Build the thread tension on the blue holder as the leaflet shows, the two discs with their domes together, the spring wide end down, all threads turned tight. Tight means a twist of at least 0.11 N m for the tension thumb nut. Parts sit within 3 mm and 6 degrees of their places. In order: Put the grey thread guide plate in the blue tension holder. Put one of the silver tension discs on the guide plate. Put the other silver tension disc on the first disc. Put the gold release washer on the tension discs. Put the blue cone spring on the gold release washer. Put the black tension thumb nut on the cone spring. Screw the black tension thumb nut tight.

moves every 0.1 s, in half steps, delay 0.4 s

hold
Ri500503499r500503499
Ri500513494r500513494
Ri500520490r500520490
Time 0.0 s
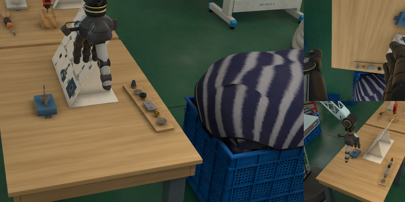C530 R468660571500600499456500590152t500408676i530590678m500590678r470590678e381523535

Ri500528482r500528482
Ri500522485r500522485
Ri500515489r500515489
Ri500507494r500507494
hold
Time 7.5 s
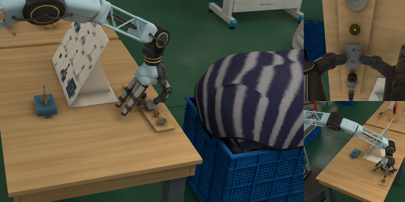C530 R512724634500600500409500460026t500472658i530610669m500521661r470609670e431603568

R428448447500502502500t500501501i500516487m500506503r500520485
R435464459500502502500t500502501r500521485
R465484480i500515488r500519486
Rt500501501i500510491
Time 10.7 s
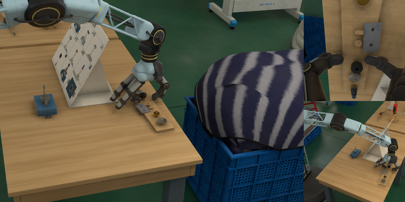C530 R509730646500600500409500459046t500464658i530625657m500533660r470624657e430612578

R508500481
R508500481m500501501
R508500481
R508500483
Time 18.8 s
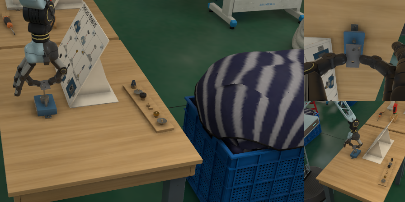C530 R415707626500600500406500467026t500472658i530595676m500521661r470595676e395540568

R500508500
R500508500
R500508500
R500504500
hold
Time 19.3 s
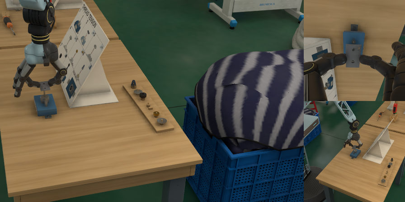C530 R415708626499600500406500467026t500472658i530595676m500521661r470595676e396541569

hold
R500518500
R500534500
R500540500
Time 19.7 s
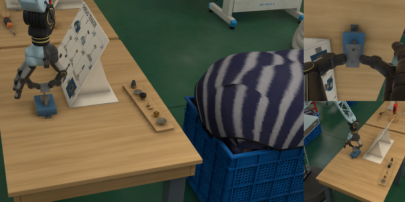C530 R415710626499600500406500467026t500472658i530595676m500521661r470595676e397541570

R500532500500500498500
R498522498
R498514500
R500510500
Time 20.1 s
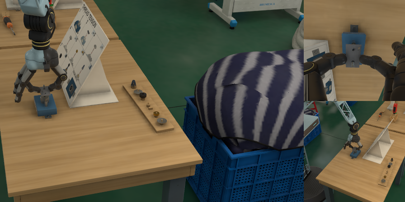C530 R415715626499600500406499467026t500472658i530595676m500521661r470595676e399545573

R500506500
R500504500
hold
hold
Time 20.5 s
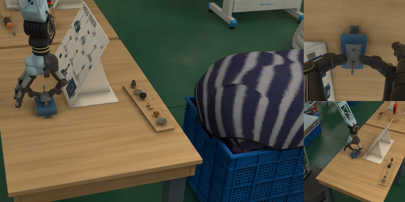C530 R415719626500600500406500467026t500472658i530595676m500521661r470595676e399547575

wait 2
R500502500t500505498m500493498
R500504500t500502499m500498499
Rt500499500m500501500
R500502500
Rt500498500m500501500
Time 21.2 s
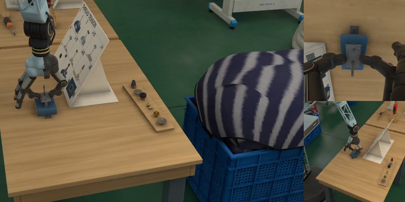C530 R415720626500600500406500467026t500472658i530595676m500521661r470595676e400547576

Rt500498500m500502500
Rt500496500m500504500
Rt500494500i500510495m500510500r500510495
Rt500493500i500519489m500510499r500517491
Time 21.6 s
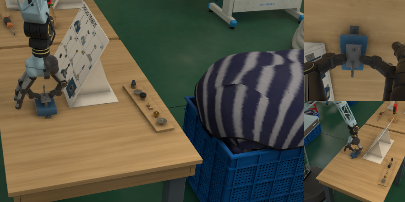C530 R415720626500600500406500467027t500471658i530595676m500521661r470595676e400548577

R500488500t500495500i500520488r500517490
R500470500t500498500i500519487r500516489
R500448498i500513491m500502500r500514489
R500434498i500509493r500511492
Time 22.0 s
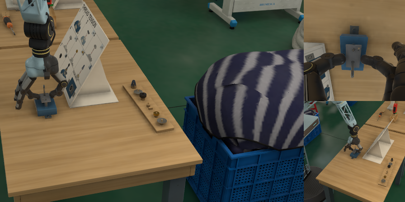C530 R415720626500600500406500467034t500468658i530596675m500525661r470596676e400548577

R523442480r500507494
R555462455
R583480439500498502500i500501499
R592490436r500505496
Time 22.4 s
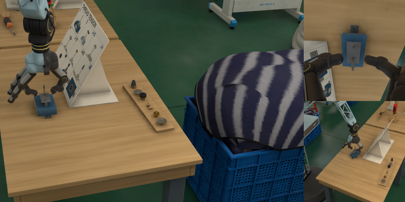C530 R415715626500600500406500467046t500464658i530620661m500533660r470617663e398544573

R596494444500498500500r500505496
R599496450
R603496459500498500500e531528460
R607498470e532534468
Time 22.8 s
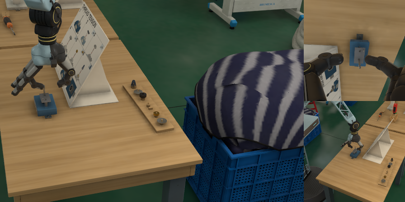C530 R425705619500600500406500466046t500464658i530624657m500533660r470620661e398540560

R610500485e536542475
R609500498500498498500
R607502516
R603504535500498498500
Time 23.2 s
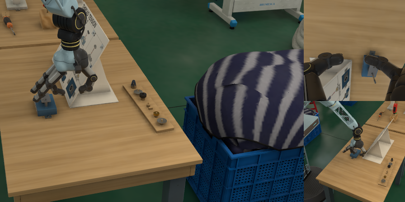C530 R446704609499600500406499465046t500464658i530624657m500533660r470624658e406545548

R594506556
R585508570498498498500
R572510582
R564514592
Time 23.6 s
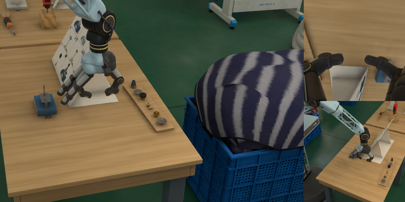C530 R469704608499600500407499464046t500464658i530624657m500533660r470624657e414556544

R552516598501498496500
R543518602
R534520604500498498500
R529526603500498498500
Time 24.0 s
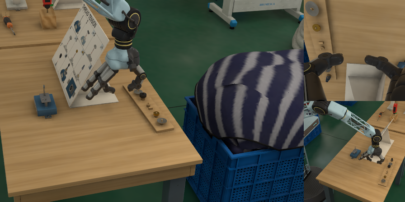C530 R487706622499600500407499462046t500464658i530624657m500533660r470624657e422571554

R519530592
R512532576
R506530555
R503532533
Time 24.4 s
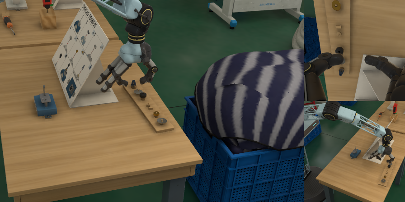C530 R497709643499600499408499461046t500464658i530624657m500533660r470624657e426587570

R500522516
R501508506
R500500502500498498500
hold
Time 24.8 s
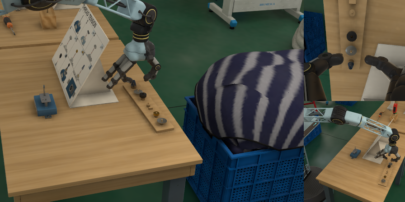C530 R500717660499600499408499461046t500464658i530624657m500533660r470624657e426603585

hold
R500512502
R500528502
R500542502
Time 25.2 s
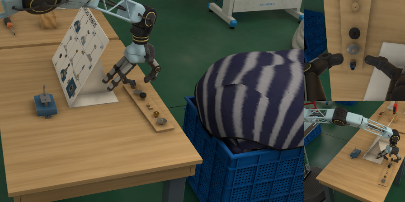C530 R500719661500600500408500460046t500464658i530624657m500533660r470624657e425604585

R500542500
R500532500
R500522500
R500510500
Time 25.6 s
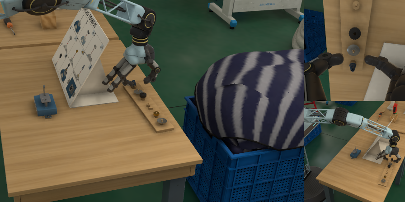C530 R500721661500600500408500460046t500464658i530624657m500533660r470624657e426606586

hold
hold
Rt500499500m500499500
Rt500503500m500496500
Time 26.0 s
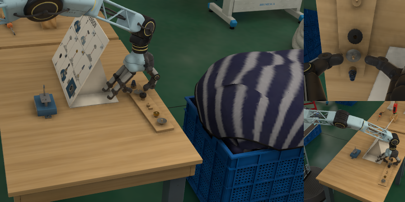C530 R500729662500600500408500460046t500464658i530624657m500533660r470624657e426611587

Rt500506500m500492500
Rt500510500m500490500
R500500500t500511500m500489500
Rt500511500m500495500
Rt500508500m500495500
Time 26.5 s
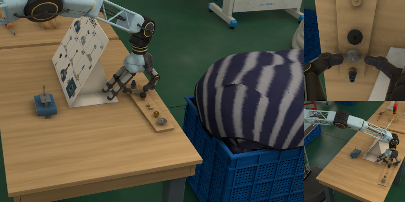C530 R500729662500600500408500460041t500466658i530624657m500530660r470624657e426611587

Rt500497499m500497498
Rt500497498i500495504m500494497r500497502
Ri500493506r500495505
Rt500502499i500493506m500494499r500493506
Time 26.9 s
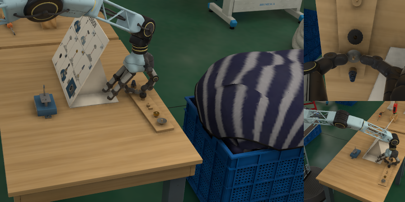C530 R500729662500600500408500460024t500475659i530624657m500522660r470624657e426611587

Ri500492506m500496499r500492506
Ri500492506r500493505
hold
R500496500i500494504m500496499r500494504
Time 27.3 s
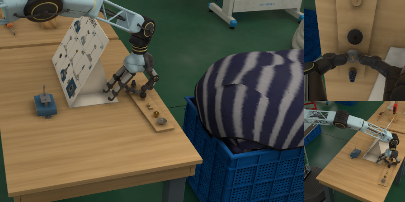C530 R500729662500600500408500460024t500472657i530619662m500519659r470620661e426611587

R500486500
R501472496
R500462492
R497454477
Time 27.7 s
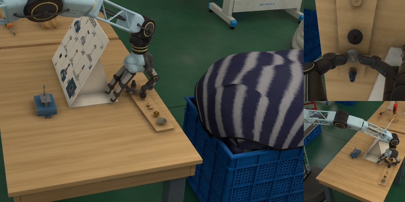C530 R500729662500600500408500460024t500473658i530612667m500519660r470613666e426611587

R491452459
R486448433
R478452413
R471458401
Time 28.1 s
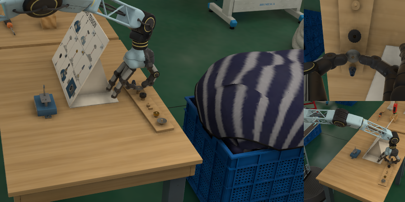C530 R500723660500600500408500460023t500473658i530609669m500520660r470609669e426607586

R463466400
R455472400
R446476402
R434478410
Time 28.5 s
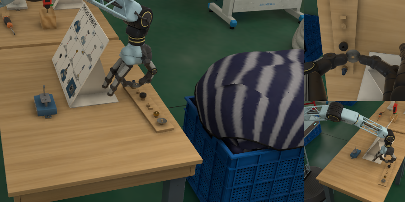C530 R496713645501600500408501460023t500473658i530609669m500520660r470609669e426591574

R424482418e470430434
R413486431
R404490444
R395492464
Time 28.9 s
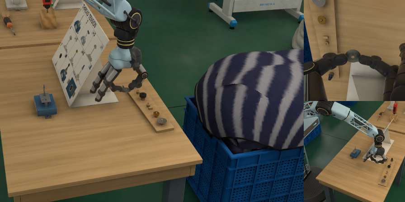C530 R484707622501600500408501460023t500473658i530609669m500519660r470609669e421568554

R389494484
R387498504
R387500520
R390502535
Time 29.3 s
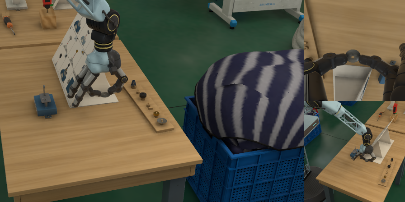C530 R465704610501600500408501460023t500473658i530609669m500519660r470609669e413554546

R396502545
R400504552
R407506557
R418508558
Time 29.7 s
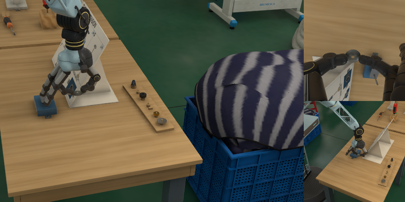C530 R441704612501600500408501460023t500473658i530609669m500519660r470609669e404544551

R433508551
R452508541
R467510530
R482508518
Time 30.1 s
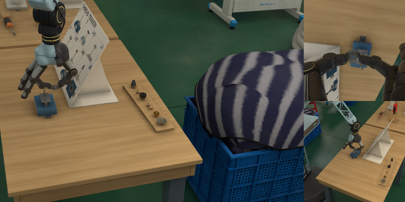C530 R421706623501600500408500460023t500473658i530609669m500519660r470609669e398540563

R492504507
hold
hold
R500502500
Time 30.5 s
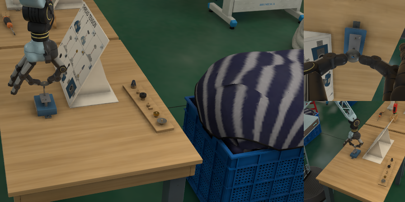C530 R413708630500600500408500460023t500473658i530609669m500519660r470609669e396541570

R500506500
R500508500
R500508500
R500508500
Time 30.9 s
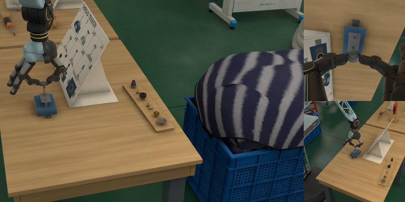C530 R413708630500600500408500460023t500473658i530609669m500519660r470609669e396541570

R500508500
R500508500
R500508500
hold
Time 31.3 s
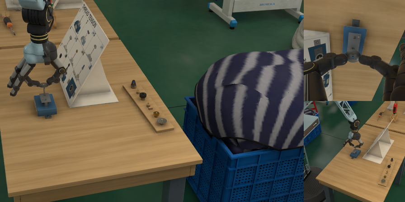C530 R413709630500600500408500460023t500473658i530609669m500519660r470609669e396542571

hold
hold
R500518500
R502538500
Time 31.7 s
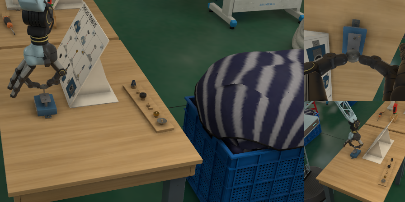C530 R413711630500600500408500460023t500473658i530609669m500519660r470609669e397543572

R502544500
R500544500t500502500
R500522500t500501499m500499499
R498506498t500500499m500501499
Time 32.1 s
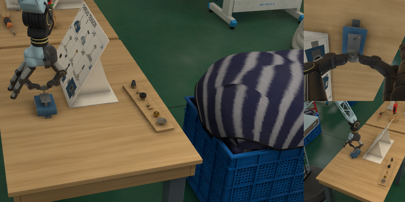C530 R413713630500600500408500460024t500473657i530609669m500520659r470609669e397544573

Rt500499499m500502499
Rt500498499
Rm500503500
R500500500t500496499m500504500
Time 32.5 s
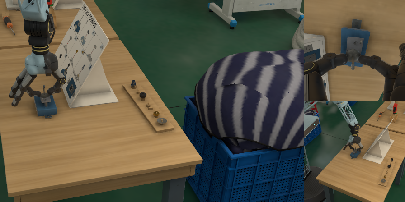C530 R413720630500600500408500460023t500473657i530609669m500520660r470609669e400548577

Rt500493501i500505497m500509501r500505497
Rt500492502i500510493m500510501r500510493
R500486500i500512491r500512491
R500468500i500510492r500510492
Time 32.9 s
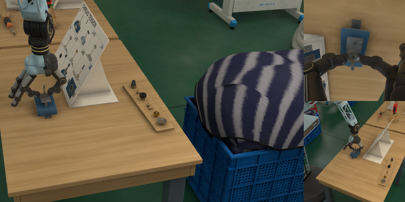C530 R413720630500600500408500460028t500471656i530609669m500522659r470609669e400548578

R500446500t500499500i500507494m500503500r500507494
R505432497i500505496
R532442485
R569464468r500501499
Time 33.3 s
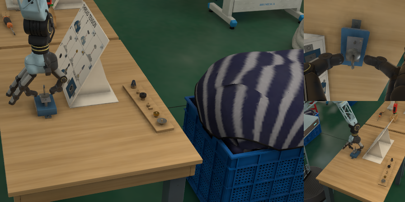C530 R413718630500600500408500460044t500465658i530618662m500531660r470619662e400548577

R595484458r500501499
R604492455
R603494461
R604496464
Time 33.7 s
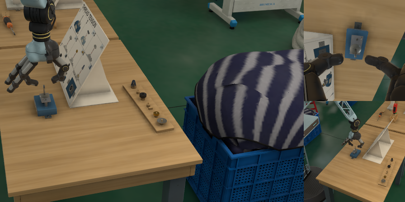C530 R420706627501600500408500460046t500464658i530625657m500534660r470624657e398541565

R606500466
R607500468e534534469
R607502470e532538474
R608502475e534542477
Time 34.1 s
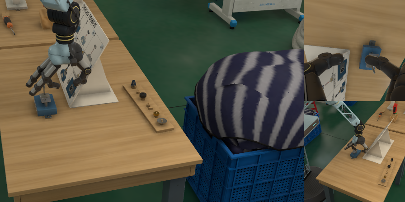C530 R442704619500600500408499460047t500464658i530625657m500534660r470625657e406547554

R608504477e535548479
R609504479e534550483
R609506481e535556489
R608508483e534558495
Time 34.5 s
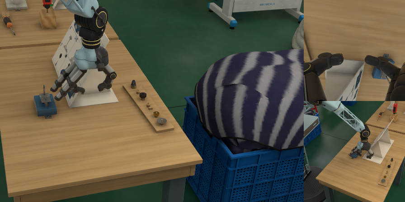C530 R462704614499600500409499460047t500464658i530625657m500534660r470625657e412553549

R607510487
R609514489
R606518493
R603522496
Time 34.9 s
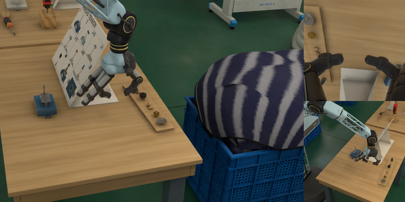C530 R488705610499600500408499460047t500464658i530625657m500534660r470625657e422568545

R588528499
R571532501
R548534505501500496500
R528532504
